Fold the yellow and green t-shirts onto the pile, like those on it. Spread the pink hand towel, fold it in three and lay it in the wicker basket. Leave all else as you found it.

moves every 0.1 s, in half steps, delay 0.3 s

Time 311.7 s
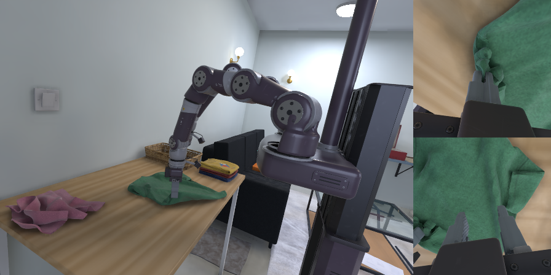C511 R475584492484599503518500598045e527471482 L483604444505600495488506599004e502482430

R452566474
R459568479
R461570479
R471564484
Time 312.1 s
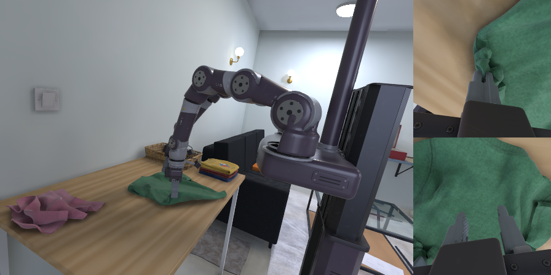C511 R463597487477597503512500599045e522488478 L483605444505600495488506599004e502482430

R487554491
R498536498
R502516500
hold
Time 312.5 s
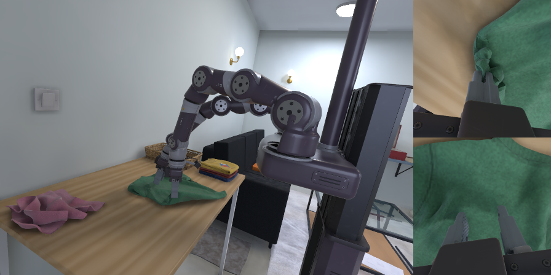C511 R457610484477597503512500599045e521506476 L483605444505600495488506599004e502482430

hold
hold
L509496487
L516494475
L520494467
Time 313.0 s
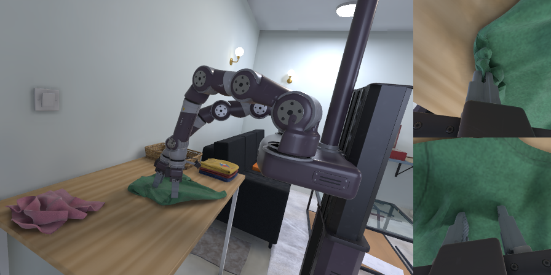C511 R456612484476597503512500599045e521508476 L483605444505600495488506599004e502483430

L520494467
L520494467
L518494469
L520494467
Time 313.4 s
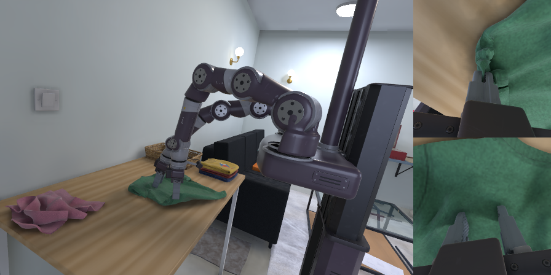C511 R456612484476597503512500599045e521508476 L487604439505600495488505599004e502480428

L520494469
L516496479
R504504500
hold
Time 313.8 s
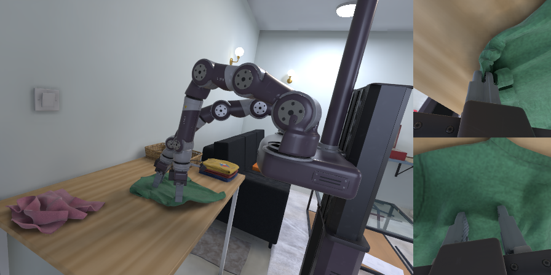C511 R456612484476597503512500599045e521508476 L490603433504600496488505599004e502477426

L504498496
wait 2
R502508500 L511498485498502496500
L516496475496502494500
R502510500 L518496469496500494500
